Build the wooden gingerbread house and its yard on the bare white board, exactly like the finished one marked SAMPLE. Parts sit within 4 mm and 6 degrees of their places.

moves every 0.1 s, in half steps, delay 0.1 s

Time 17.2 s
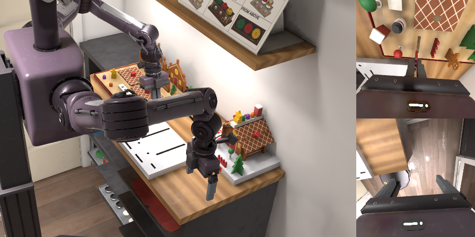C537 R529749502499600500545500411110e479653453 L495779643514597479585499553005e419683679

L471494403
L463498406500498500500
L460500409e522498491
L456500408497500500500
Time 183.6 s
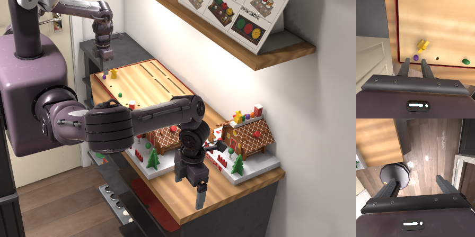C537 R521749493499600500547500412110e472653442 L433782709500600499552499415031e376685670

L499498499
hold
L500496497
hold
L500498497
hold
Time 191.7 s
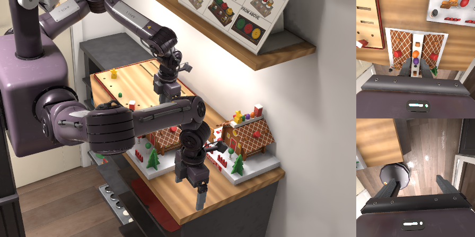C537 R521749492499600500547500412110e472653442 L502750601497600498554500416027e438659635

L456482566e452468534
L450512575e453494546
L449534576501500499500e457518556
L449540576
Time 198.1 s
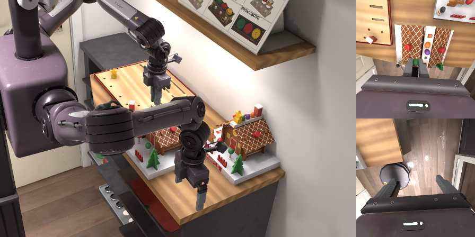C537 R521749492499600500547500412110e472653442 L495747600499600500554500416015e433656638

L513510473
L504506487
hold
hold
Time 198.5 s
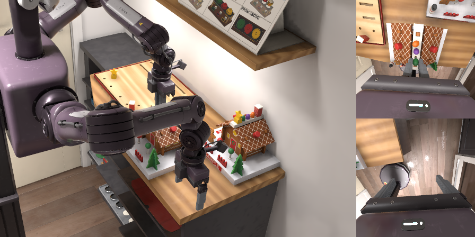C537 R521749493499600500547500412110e472653442 L498748597500600499554500416015e436657635

hold
hold
L497500503
hold
hold
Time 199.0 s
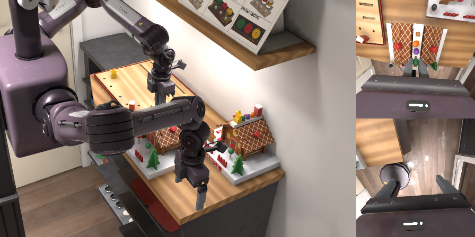C537 R521749492499600500547500412110e472653442 L498749597500600499554500416015e436657635

L496498501
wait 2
L497508500499500501500
L497516500496500504500
L497518500
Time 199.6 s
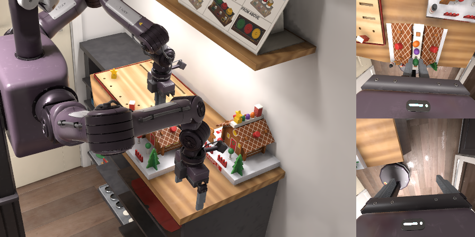C537 R521749492499600500547500412110e472653442 L497750597499600499554500416015e437658635

L497514500
L496514501
L496514501
hold
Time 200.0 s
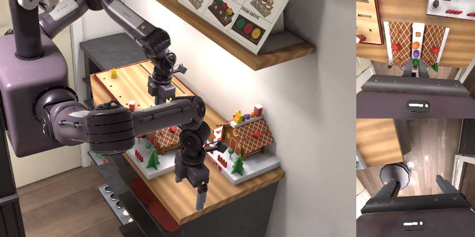C537 R521749492499600500547500412110e472653442 L497754597498600498554499416015e438660636

hold
hold
L497500500500500500512
hold
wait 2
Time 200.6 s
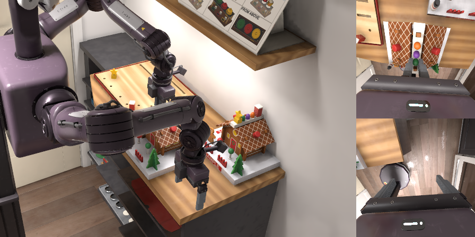C537 R521749493499600500547500412110e472653442 L497754597498600498554499416023e438660635

hold
hold
L493486501500498500500
L489466503
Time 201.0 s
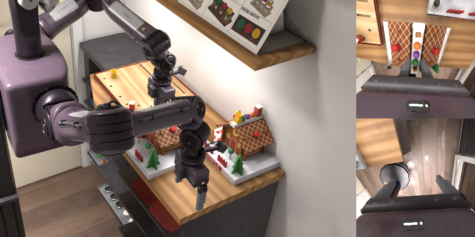C537 R521749492499600500547500412110e472653442 L497753597498600498554499416027e438660636

L473456510497494503512
L449460520493484504500
L440478534487476507500
L446502551486472508500
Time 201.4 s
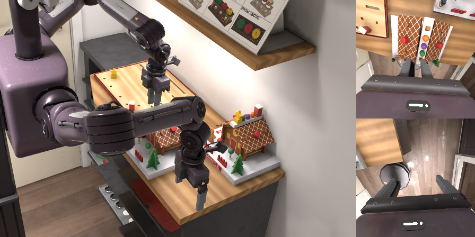C537 R521749492499600500547500412110e472653442 L489746601495600492563497423036e429658644

L456524561484470510500e456524552
L463534562483470511500
L467538561484470510500
L469538565484468510500
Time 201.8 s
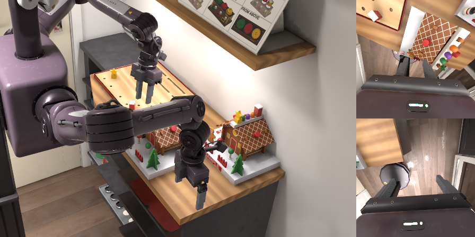C537 R521749493499600500547500412110e472653442 L481752614491597478580494440039e419664656

L470538566484468510500
L474538568484470510500
L477538568484470510500
L478538569484470510500
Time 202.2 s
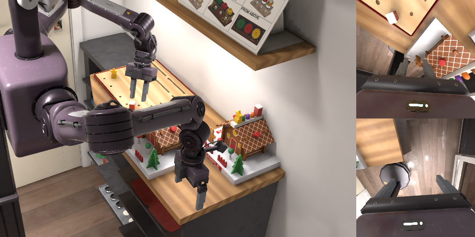C537 R521749493499600500547500412110e472653442 L475761629491593464592494461039e410673663

L478538569487468510500
L480538568487468510500
L481536566487474507500
L484534564490482504500e506516500
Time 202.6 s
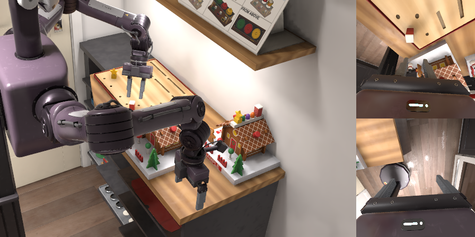C537 R521749493499600500547500412110e472653442 L471770644494588453599498484039e405680666

L487528555494490503500
L491520540499496501500
L493512521
L496504507
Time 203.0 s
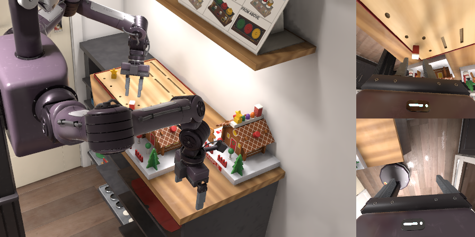C537 R521749493499600500547500412110e472653442 L469775654495586450599500488039e407681666

L497500500
hold
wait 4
L499498496
hold
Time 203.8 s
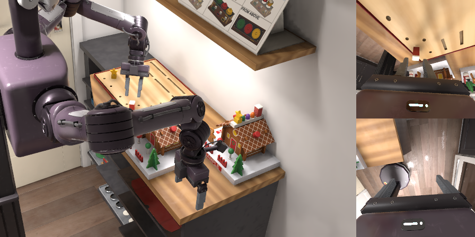C537 R521749493499600500547500412110e472653442 L469775654494587450599500488039e407681666

hold
L497500500
L497502500
L496516490500498500500
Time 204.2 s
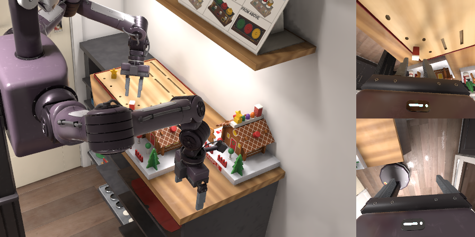C537 R521749493499600500547500412110e472653442 L470775654494587450599500488039e407681666

L494530480
L496534479
L497528483
L497514489
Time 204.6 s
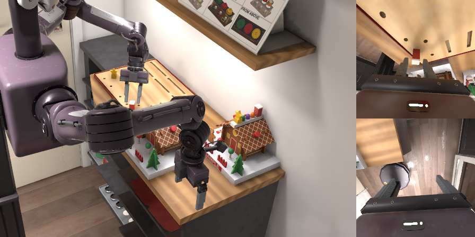C537 R521749493499600500547500412110e472653442 L469782650495587450599500489039e407685666

hold
L497498500
L497498500500500500462
hold
hold
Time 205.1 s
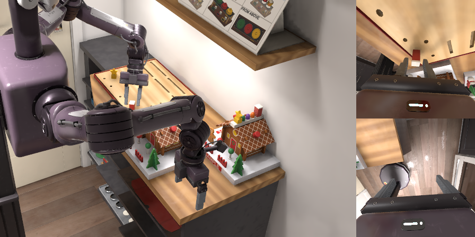C537 R521749493499600500547500412110e472653442 L469782649495587450599500489039e407685666

hold
hold
hold
hold
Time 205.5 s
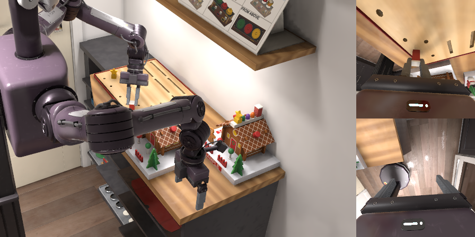C537 R521749493499600500547500412110e472653442 L469782649495587450599500489021e407685666

L497488500
L500476497
L511468486500496500500
L523464472500492500500
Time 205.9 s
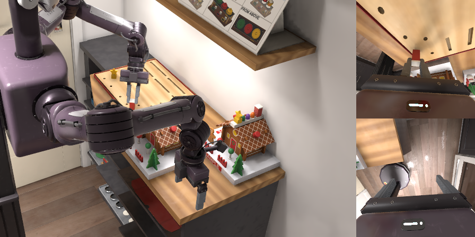C537 R521749493499600500547500412110e472653442 L470778648495587450600500490021e406684666

L538452456500484500500
L550440445500474500500
L554436441500470500500
L555434439499470499500
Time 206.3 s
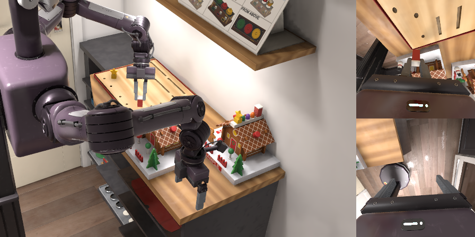C537 R521749493499600500547500412110e472653442 L481766637504587451600500508021e405682667

L555434439499470499500e513486493
L555434439499470499500
L557434441500470500500
L557436441500470500500
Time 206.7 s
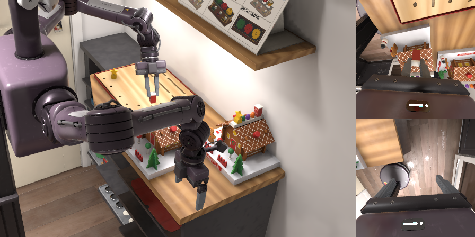C537 R521749493499600500547500412110e472653442 L494752624515587453595500530021e408679665

L558438439499468499500
L555442439499470499500
L550460445500476500500
L544480451500482500500
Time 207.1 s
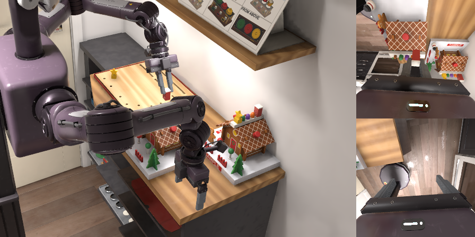C537 R521749493499600500547500412110e472653442 L507740611525587457587500550021e416677661

L533498462499490499500e535496479
L521506476
L507504490
hold
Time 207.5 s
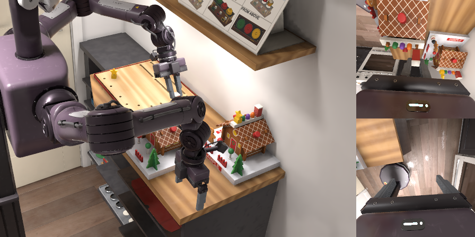C537 R521749492499600500547500412110e472653442 L512741605527586458584500554021e421677658

L496498501
hold
hold
hold
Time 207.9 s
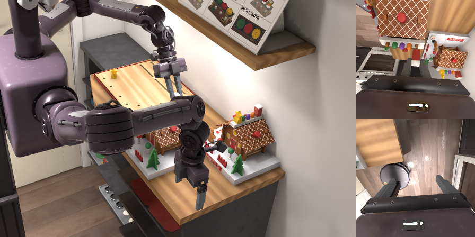C537 R521749493499600500547500412110e472653442 L512740605527586458584500554021e421677658

L497508503
L497516503
L497516503
L497512503
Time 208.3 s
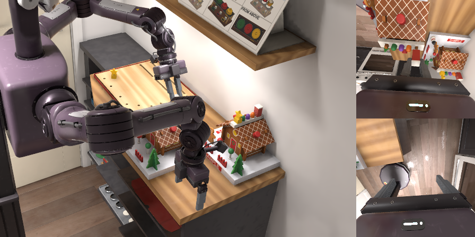C537 R521749493499600500547500412110e472653442 L513743605527586457584500554021e422678658

L497512500
L497514500
L497514500
L497510500
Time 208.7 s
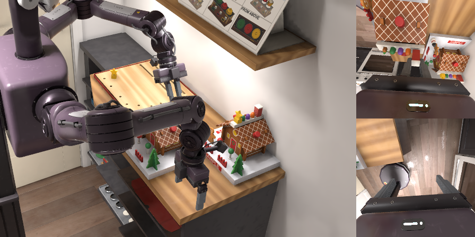C537 R521749492499600500547500412110e472653442 L513747605527586458584500554021e422680658

L496504501
L496502501
hold
hold
L496502501500500500513
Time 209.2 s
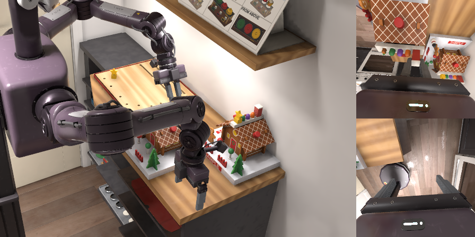C537 R521749492499600500547500412110e472653442 L513747605528586457584500554021e422680659

hold
hold
hold
hold
L497498500
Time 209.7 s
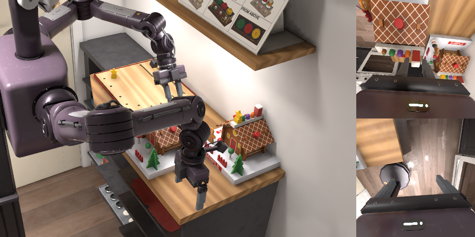C537 R521749493499600500547500412110e472653442 L512748605528586457584500554034e422681659

L496494501
L489480514
L479468530501498501488
L466470551501490504500
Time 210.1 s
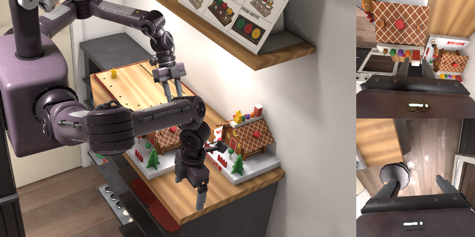C537 R521749492499600500547500412110e472653442 L511744608527587458584500554034e419679660

L454484568504484507500
L447504580506480511500
L444522583507478513500e456498518
L444530586507476513500e455498517
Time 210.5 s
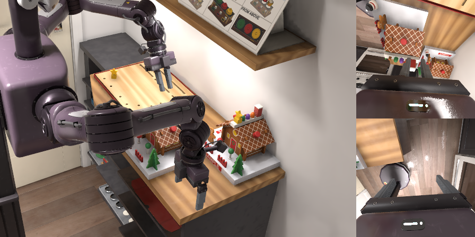C537 R521749493499600500547500412110e472653442 L500744625527590465575503566022e408678665

L444528586507474513500
L442528586508476514500
L442528586508476514500
L444528586507476513500
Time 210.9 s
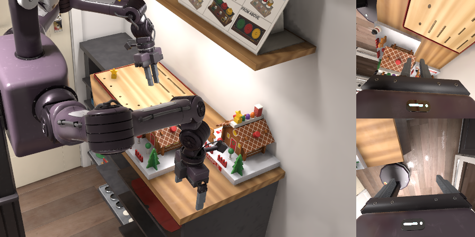C537 R521749493499600500547500412110e472653442 L488751644523594475560506580022e398679668

L442528586507476513500
L442528586508474514500e473500504
L444528586510474513500e477498503
L443526585508476511500e479494501
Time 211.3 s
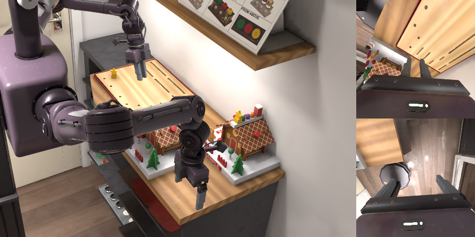C537 R521749493499600500547500412110e472653442 L476757663517597485543506590022e390680670

L442526586507476513500e482496501
L443526585508476514500e487500501
L443528585508476514500e493506501
L443528585507474513500e496508501
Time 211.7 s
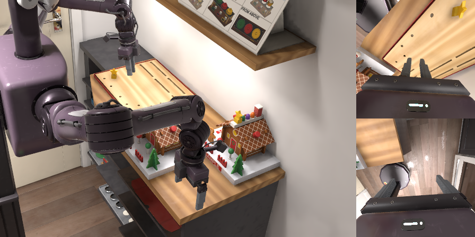C537 R521749493499600500547500412110e472653442 L463764682510599493525505597022e386681670

L442528583507476513500e503504500
L442526583508478511500
L446524582507480510500
L449524573504488507500
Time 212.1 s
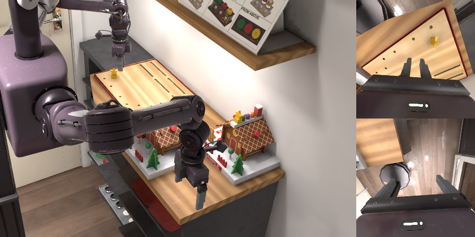C537 R521749493499600500547500412110e472653442 L451770701502600498507502600022e386682670

L457520562503496503500
L469514545503498500500
L479508527
L489502511
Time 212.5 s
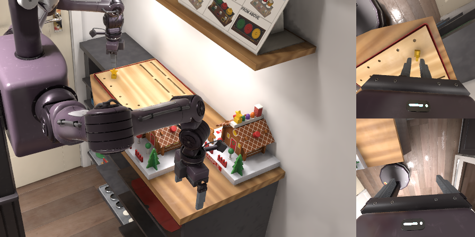C537 R521749493499600500547500412110e472653442 L444774712501600499505501600022e386684670

hold
hold
hold
hold
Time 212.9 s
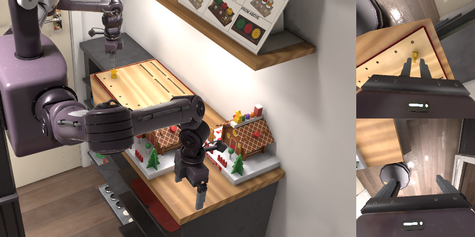C537 R521749493499600500547500412110e472653442 L444774712501600500505500600022e386684670

hold
L500498497
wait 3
L500512497
L501528496
L501534496
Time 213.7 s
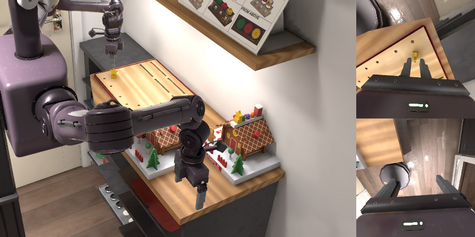C537 R521749493499600500547500412110e472653442 L444776712501600500505500600022e386685670

L501534499
L499528499
L499520499
L497510497
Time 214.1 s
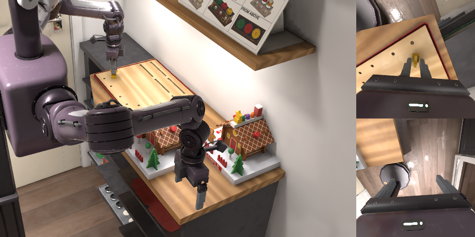C537 R521749493499600500547500412110e472653442 L444783712500600500505500600022e388688670

hold
hold
L499498499500500500478
hold
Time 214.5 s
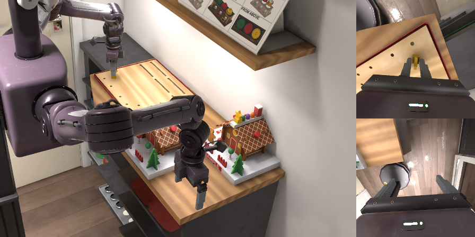C537 R521749493499600500547500412110e472653442 L444784712501600500505500600022e388688670

hold
hold
hold
hold
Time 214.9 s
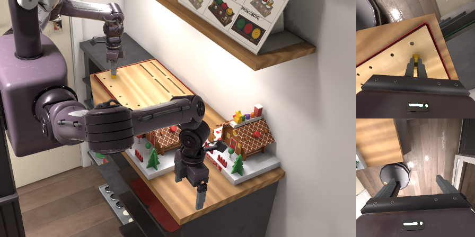C537 R521749493499600500547500412110e472653442 L444784712500600500505500600008e388688670

L499496499
L499486499
L500476494
L507474476
L516476456501504501500e494484500
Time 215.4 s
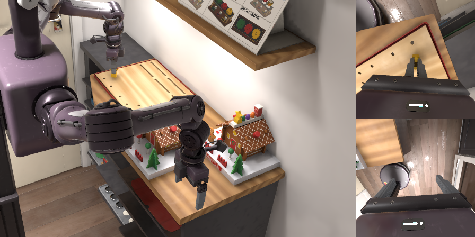C537 R521749493499600500547500412110e472653442 L445781711501600500505500600008e387687670

L526474432501512501500e499480499
L532468415500518500500
L533466408499522501500
L534464407499524501500
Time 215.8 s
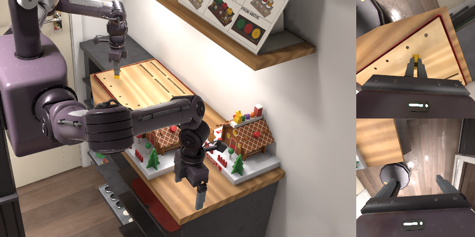C537 R521749493499600500547500412110e472653442 L451775696500600501515499599008e385683670

L536466405499526499500
L537466407499526499500e525470494
L536466408499524501500e537464492
L536464408500524500500e542464489
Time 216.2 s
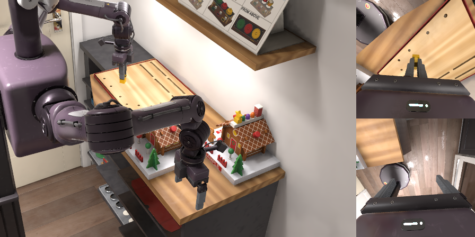C537 R521749493499600500547500412110e472653442 L459767675500600500534500594008e389678669

L534466407500524500500e543462486
L534466407500524500500e547468485
L534466407500526500500e552466479
L536466408499526501500e555456473
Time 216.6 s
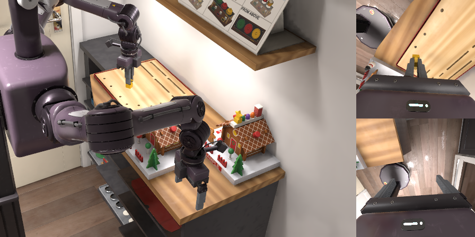C537 R521749493499600500547500412110e472653442 L468760655500600501551499586008e399670666

L534466410499524501500e558464471
L536466408499524499500e557470469
L536466408499524499500e555460459
L534466410500524500500e558460454
